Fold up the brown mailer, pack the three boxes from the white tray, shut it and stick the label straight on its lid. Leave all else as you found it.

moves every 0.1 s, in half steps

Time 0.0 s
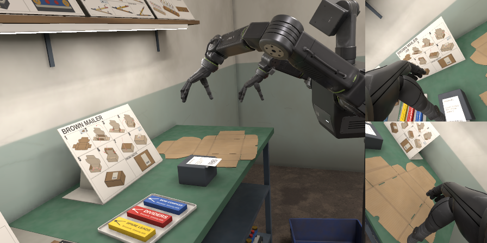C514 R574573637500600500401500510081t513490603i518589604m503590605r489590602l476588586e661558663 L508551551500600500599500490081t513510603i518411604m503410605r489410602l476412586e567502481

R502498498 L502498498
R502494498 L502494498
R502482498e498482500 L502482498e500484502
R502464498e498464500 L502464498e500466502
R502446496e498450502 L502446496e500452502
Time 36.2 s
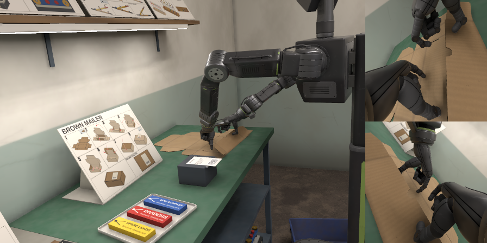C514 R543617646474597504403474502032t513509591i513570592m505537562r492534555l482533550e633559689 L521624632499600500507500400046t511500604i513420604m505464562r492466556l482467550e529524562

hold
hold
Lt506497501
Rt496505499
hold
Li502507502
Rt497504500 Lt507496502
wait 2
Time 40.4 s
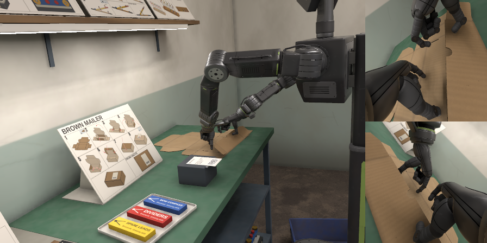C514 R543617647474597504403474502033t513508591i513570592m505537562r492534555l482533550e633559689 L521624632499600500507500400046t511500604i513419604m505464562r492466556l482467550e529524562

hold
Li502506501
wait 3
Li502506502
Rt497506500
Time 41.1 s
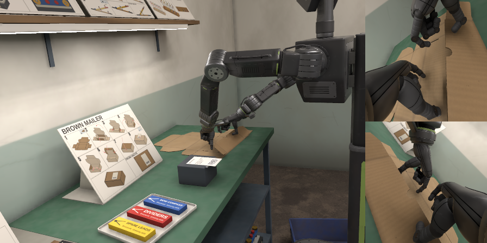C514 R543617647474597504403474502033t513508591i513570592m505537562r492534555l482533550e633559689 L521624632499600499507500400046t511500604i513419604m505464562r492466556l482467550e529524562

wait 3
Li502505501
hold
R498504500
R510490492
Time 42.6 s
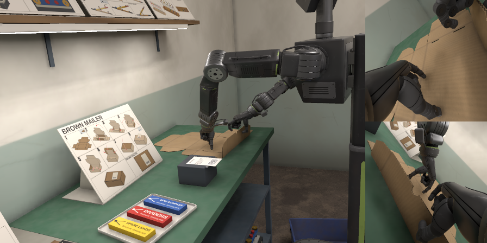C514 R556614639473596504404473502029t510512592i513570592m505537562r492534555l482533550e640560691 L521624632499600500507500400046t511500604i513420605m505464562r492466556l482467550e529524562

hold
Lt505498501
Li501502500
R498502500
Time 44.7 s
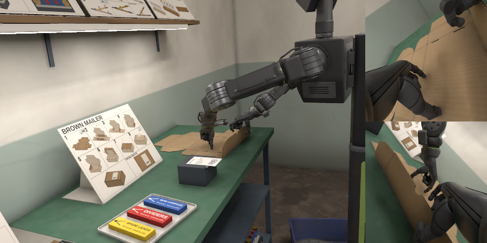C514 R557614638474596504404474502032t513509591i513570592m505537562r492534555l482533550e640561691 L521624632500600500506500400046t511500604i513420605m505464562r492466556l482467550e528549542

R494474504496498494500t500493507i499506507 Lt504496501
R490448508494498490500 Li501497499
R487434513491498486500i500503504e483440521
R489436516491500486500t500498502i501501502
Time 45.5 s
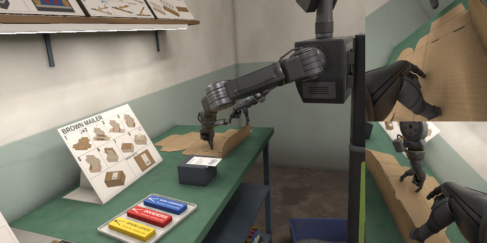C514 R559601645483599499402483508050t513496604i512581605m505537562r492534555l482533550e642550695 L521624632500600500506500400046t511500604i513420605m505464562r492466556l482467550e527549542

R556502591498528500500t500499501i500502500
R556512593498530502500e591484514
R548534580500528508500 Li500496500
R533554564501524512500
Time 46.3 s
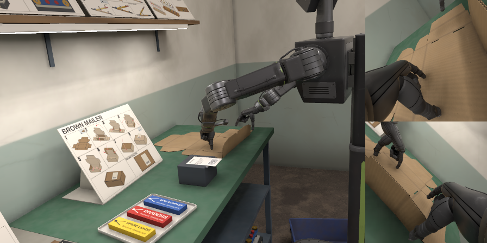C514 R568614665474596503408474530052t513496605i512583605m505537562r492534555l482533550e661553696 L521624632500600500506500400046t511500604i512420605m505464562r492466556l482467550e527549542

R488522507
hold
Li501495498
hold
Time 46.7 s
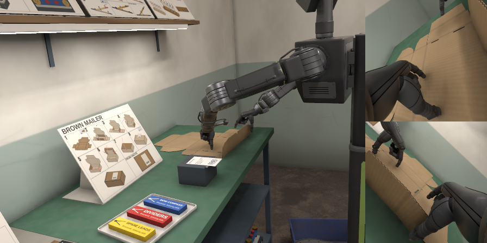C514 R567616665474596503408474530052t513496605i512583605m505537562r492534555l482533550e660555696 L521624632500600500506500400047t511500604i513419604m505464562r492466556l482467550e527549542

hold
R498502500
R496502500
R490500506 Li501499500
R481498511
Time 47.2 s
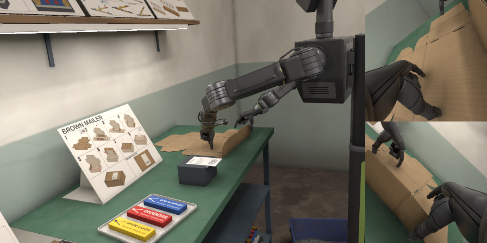C514 R567616666474596503408474530052t513496605i512583605m505537562r492534555l482533550e660555696 L521624632500600499506499400048t511501604i513417603m505464562r492466556l482467550e528549543

R473498519 Li500500501
R467498520498500502500
R463498520496500502500e478492503 Li500501501
R457500518494498502500
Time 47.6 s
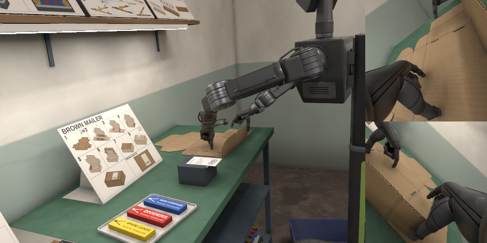C514 R563615668473596502409474531052t513495605i512583605m505537562r492534555l482533550e658554696 L521624632500600499506499400048t511501604i513417604m505464562r492466556l482467550e528549543

R449502516490498500500
R439504509486498495500t500501500 Li501502501
R432502497482498489500 Lt504496501
R427500482483498483500t499503500
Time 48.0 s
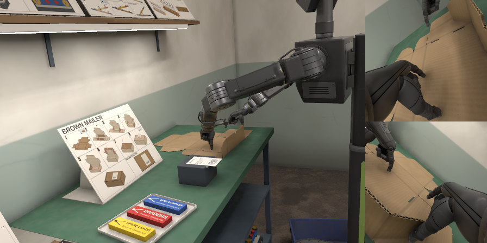C514 R556616670474597497408476531054t513493604i512583605m505537562r492534555l482533550e650553696 L521624632500600499506499400048t510501604i513417604m505464562r492466556l482467550e528549542

R430498467485498479500 Li500503501
R436496453487498477500t500504500 Lt503495501
R451498442489498475500t501503500e415480482
R465498432493498476500t502503500 Li500503500
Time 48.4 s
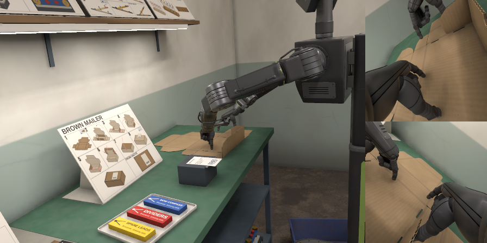C514 R545616665485598488406490532052t511496604i512583605m505537562r492534555l482533550e636551693 L521624632500600500506500400048t511501604i513418605m505464562r492466556l482467550e528549542

R481500429499498476500 Li500504500
R495504428503498478500t503501501
R511504432507498482500
R521504439509500486500
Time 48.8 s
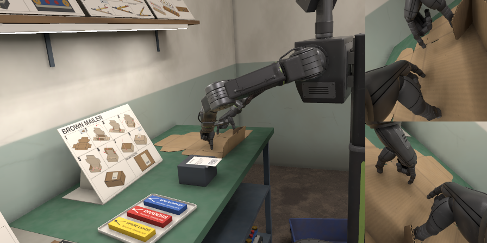C514 R543616653498599487405502531050t512498604i512583605m505537562r492534555l482533550e627550690 L521624633500600500506500400049t511502604i513418604m505464562r492466556l482467550e528549543

R518502459508500492500t502499500 Li500505501
Rt502498500
Rt502497500 Lt503494501
hold
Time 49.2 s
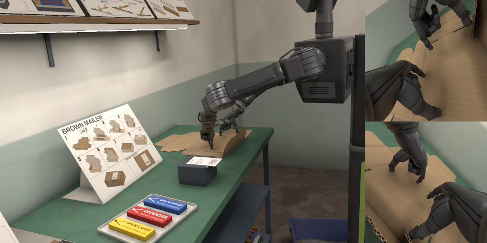C514 R546616647502600491405505531050t513498605i512583605m505537562r492534555l482533550e625551689 L521624633500600500506500400048t511502604i512418604m505464562r492466556l482467550e528549543

R498502498 Li501506501
Rt500498499
hold
Li501507502
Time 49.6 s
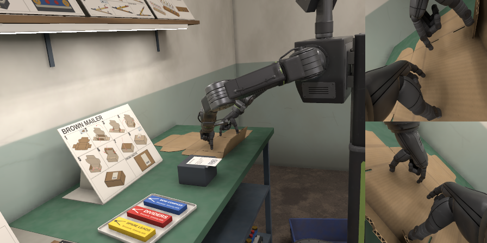C514 R546616647502600491405505531052t514496604i512583605m505537562r492534555l482533550e625551689 L521624633500600500506500400049t511502604i513418604m505464562r492466556l482467550e528549543

R491500512498500502500t500498500 Li500507502
R480500535492500504500
R475498557490500510500 Lt502493501i500508501
R481498571491502518500e539492520 Li500508501
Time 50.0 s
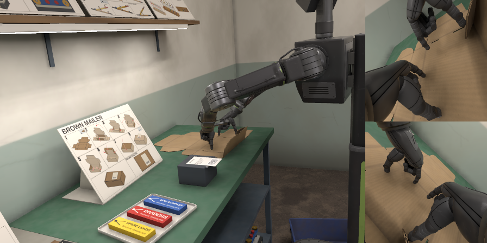C514 R544616651501599488405504530053t513494604i512583605m505537562r492534555l482533550e626550690 L521624632500600500506500400048t511501604i513418605m505464562r492466556l482467550e528549542

R494498576495502524500t499500500
R510500575501502524500t499501500
R527500569507502524500 Li500509501
R541502562509502522500t500501500
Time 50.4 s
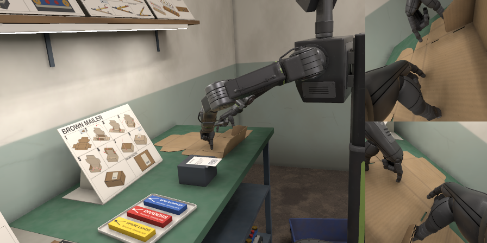C514 R544615663487598487405492531053t512495605i512583605m505537562r492534555l482533550e636550693 L521624633500600500506500400048t510502604i512418605m505464562r492466556l482467550e528549542

R540502548509500518500t500504499i500494496
R524502535508494510500t500507494i500488488
R505502526508486502500t500512488i500488486
R489502527510474498500t500511491i500495496 Lt503492501i501510501
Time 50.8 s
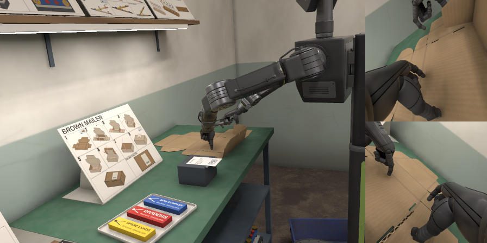C514 R549615670480598491406483530041t513501602i512573598m505537562r492534555l482533550e644551696 L522624633500600500506500400048t510502604i512418604m505464562r492466556l482467550e528549542

R478500531512466495500t500512497i501492500m500500498r500500499l500500499
R476498537514460495500t500500497i500500498m500499500r500500501l501500500
R472500541514458495500t500501498i500500499m500499500r499500500e454434504
R468504545516456497500t501507498i501494499m500500499r500500499l500500499e436422497 Li501511502
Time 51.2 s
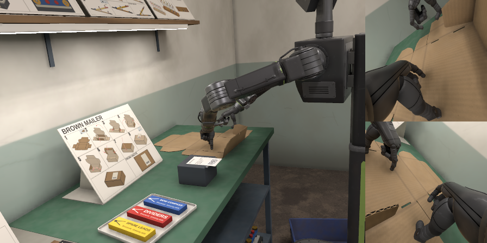C514 R546616676484599494401485507030t513510594i513568593m505536562r492534555l483533550e640544696 L521624633500600500506500400049t510502604i512418604m505464562r492466556l482467550e528549543

R462512546516458499500t500499497i500502498m500501500r499500500l499500500
R451518554516460503500t500502499i501497497r500500499l500500499
R443520561518462507500t500495499i500503498r500500501l500500501e367420442
R439520569520464509500t500497499i500503499m500500501e391474443 Le504516498
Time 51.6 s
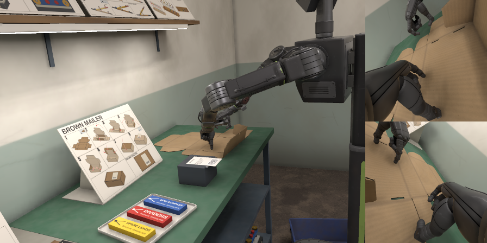C514 R541619681485599497402485484027t513512592i513566592m505537562r491534555l482533549e622529691 L521624633500600500506500400048t510502604i513418605m505464562r492466556l482467550e528549542

R445524559518466507500i499504500e428526455 Lt503491501i501512501
R460528540512470503500e456546466
R475530525508480500500e475548477
R486532509
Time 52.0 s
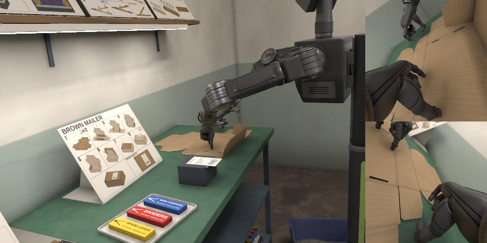C514 R531622692480598503408483464032t513509591i513570592m505537562r492534556l482533550e612534685 L521624633500600500506500400049t511502604i513418604m505464562r492466556l482467550e528549542

R490532498502496500500
R491526488 Li500513502
R487516481e496520494
R487508479e500514498
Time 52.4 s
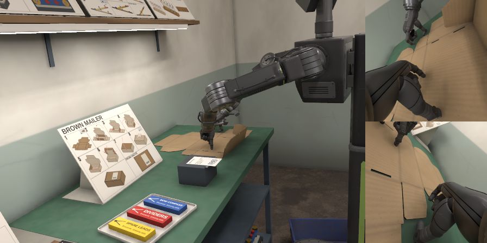C514 R530626691480598503409483462032t513509591i513570592m505537563r492534556l482533550e611538683 L521624633500600500506500400048t511502604i513418605m505464562r492466556l482467550e528549542

R487504481
hold
Rt501500500 Lt503490501
Lt503490501i501513501
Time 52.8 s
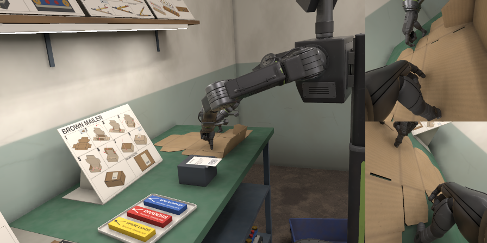C514 R529626689480598504409483462033t511508591i513570592m505537563r492534556l482533550e611539683 L522624633500600500506500400048t510502604i512419605m505464562r492466556l482467550e528549542

hold
R494504494t503502500 Li502514501
hold
R494500494t504503500
R494498496t504503499 Lt503489501
R492492494
R492486492t504504499e506494506
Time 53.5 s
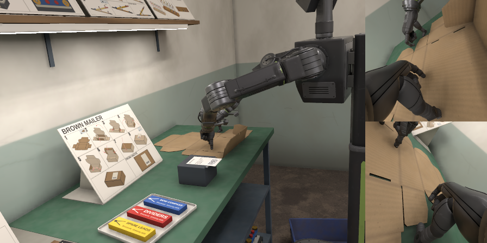C514 R529626689480598504409483462034t512507592i513570592m505537563r492534556l482533550e611539683 L521624633500600500506500400049t510502604i513419605m505464562r492466556l482467550e528549542

R491478488
R489474485t504505498
R487468481t505505498
R485462475
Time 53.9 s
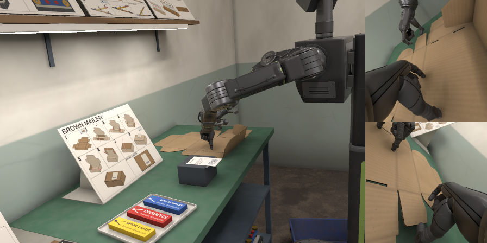C514 R528622688480598504409483462033t510508592i513570592m505537563r492534556l482533550e612536684 L521624633500600500507500400049t510503604i512419605m505464562r492466556l482467550e528549542

R481458469t506505497 Li502514501
R480458465t507505497
R487468479
R502482504
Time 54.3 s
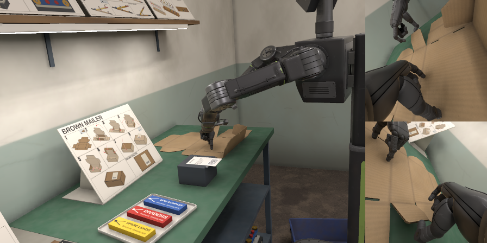C514 R526614685480598504409483462029t513512590i513570592m505537563r492534556l482533550e611529684 L521624633500600500507500400049t510503604i512419604m505464562r492466556l482467550e528549542

R515518529t505500499e523524515
R526550545e527560517
R522568539t500497500e518574507
R513568521t498497500
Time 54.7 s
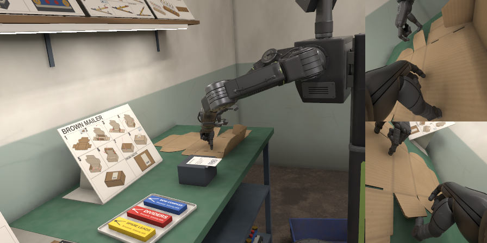C514 R529620690480598504409483462028t518513590i513570592m505537563r492534556l482533550e614535686 L521624633500600500507500400049t511502604i512419604m505464562r492466556l482467550e528549542

R496550496t496497501
R485528475t496497501
R478504465 Li502515502
R478486461
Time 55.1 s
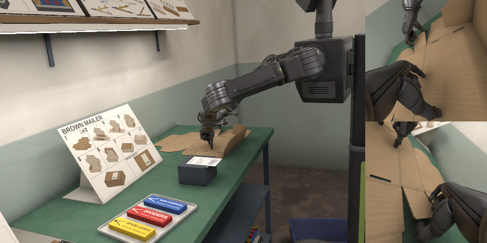C514 R528626688480598504409483462032t513509591i513570592m505537563r492534556l482533550e613540684 L521624633500600500507500400049t511502604i512419604m505464562r492466556l482467550e528549542

R476466461498500502500
R476448461496500502500
R472444455492498504500 Lt501489500
R467450444492498504500t501501500
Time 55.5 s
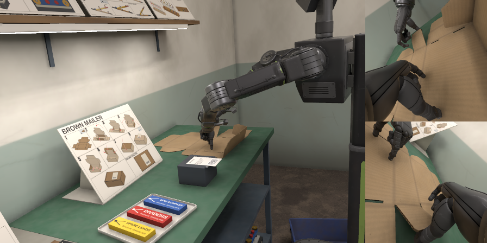C514 R525619682479598502409481462033t512508591i513570592m505537563r492534556l482533550e611535684 L521624633500600500507500400049t511502604i512419605m505464562r492466556l482467550e528549542

R463464438490498506500 Li503515501
R461480434492500506500t501501499
R461500436494500504500
R463516438496500502500t501501499 Li502516501
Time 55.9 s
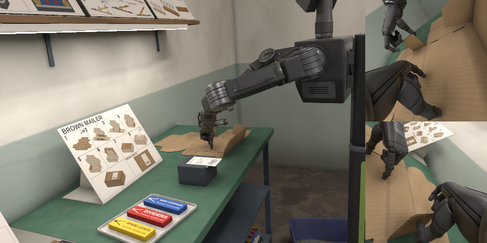C514 R519614673476597498410477463032t512509591i513570592m505537563r492534556l482533550e608533681 L521624632500600500507500400048t511502604i513418605m505464562r492466556l482467550e528549542

R467530444
R472542451 Li502517501
R478548463
R483550473
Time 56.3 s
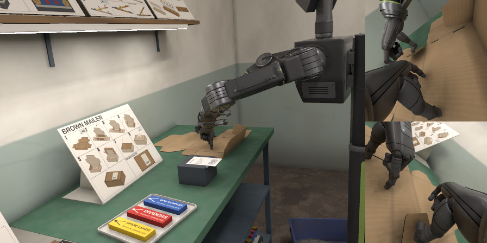C514 R514620663476597496410476463031t513510591i513570592m505537563r492534556l482533550e603539676 L521624632500600500507500400048t511502604i513418604m505464562r492466556l482467550e527549542

R489538483
R494524492 Li502517501
hold
Rt501499500
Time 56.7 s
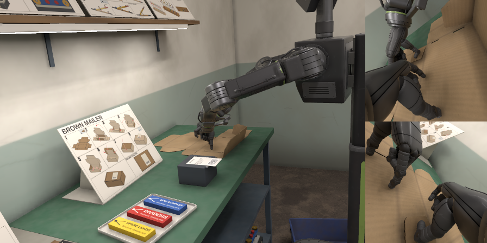C514 R513623661476597497410476463031t512510591i513570592m505537563r492534556l482533550e602542674 L521624632500600500507500400047t511501604i513419604m505464562r492466556l482467550e528549542

hold
Rt501498501
R498500502t502498501
R505478512
R515456529 Lt502490500
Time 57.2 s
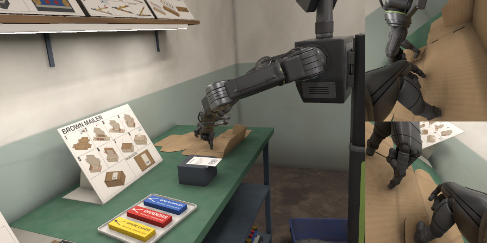C514 R513623661476597497410477463032t513509591i513570592m505537563r492534556l482533550e602542674 L521624632500600500507500400047t511501604i513419604m505464562r492466556l482467550e528549542

R526442549
R535440564498500498500t500499500
R537438570494500494500t499500500
R537442564492498490500 Li501517502
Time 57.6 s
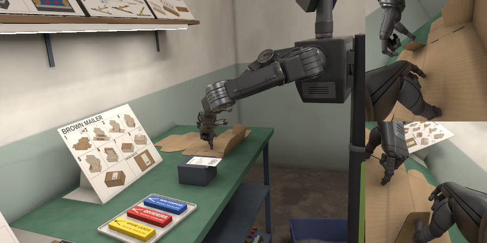C514 R518613670477597496410477463033t514508591i513570592m505537563r492534556l482533550e607532681 L521624632500600500507500400048t511501604i513419604m505464562r492466556l482467550e527549542

R536458548494498490500
R542476534496498492500
R561486531496498492500
R578492536494498492500 Li502516501
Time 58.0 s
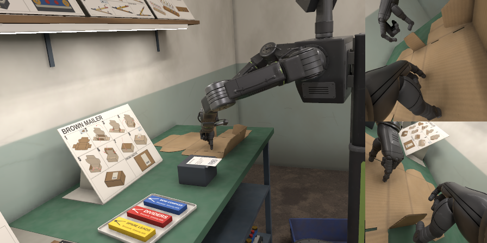C514 R525607677481598493409480463032t513508591i513570592m505537563r492534556l482533550e612525685 L521624632500600501507501400047t511501604i513420605m505464562r492466556l482467550e528549542

R594496543494498492500e576478548
R602506547494498492500e588494550
R604516551e592508548 L500536494
R602528553e594520543
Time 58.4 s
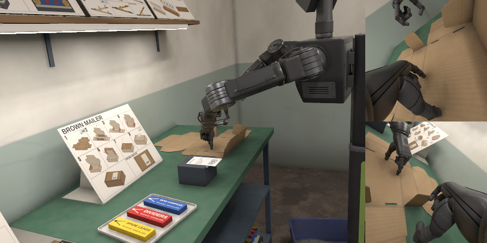C514 R539607683484598491409482463032t513508591i513570592m505537563r492534556l482533550e625523693 L521624632500600500507501400047t511501604i513420605m505464562r492466556l482467550e528549542

R595540557e586534536
R588554554e577542526 Li501515500
R574564550e559550517 L500536494
R560568541500500498500e540552510
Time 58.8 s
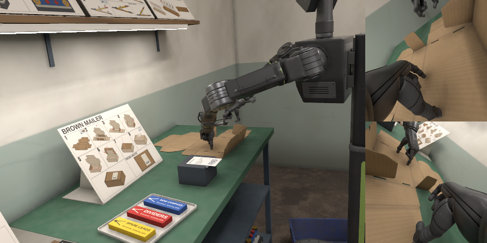C514 R556615693485598490409482462032t513508591i513570592m505537563r492534556l482533550e638529698 L521624632500600500507500400048t511502604i513420605m505464562r492466556l482467550e528549542

R541558530e528542503 L500536494
R523548519500500498500e512538501
R510542508
R500538498
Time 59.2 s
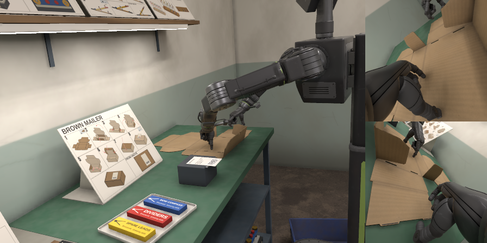C514 R562623696486598490409483462032t513508591i513570592m505537563r492534556l482533550e641536698 L521624633500600500506500400048t511502604i512420604m505464562r492466556l482467550e528549542

R493526488
R487514483
R485508479 Li502514502
R487504481
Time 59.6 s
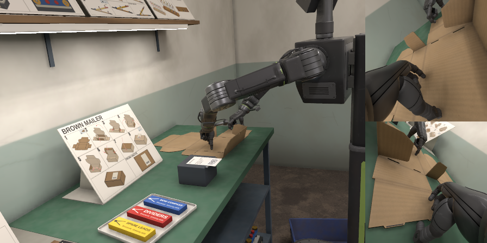C514 R561626694486599490409483462032t513509591i513570592m505537563r492534556l482533550e640538698 L521624633500600500506500400048t511502604i513420604m505464562r492466556l482467550e527549542

hold
R492504492 Li502513502
Rt501502500
Rt502502499
Rt502503499
